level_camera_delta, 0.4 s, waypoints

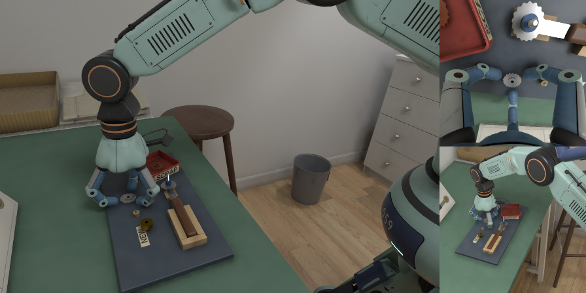R -167 384 471, 0 100 -1, 5 -1 -100, 42, tips 0 -29 132, 25 14 133, -25 15 133. Base. Camera 396, 2 48 88, 100 -4 0

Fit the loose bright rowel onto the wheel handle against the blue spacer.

R500501500500500500490t500506500i496498500m504497500 B499500500
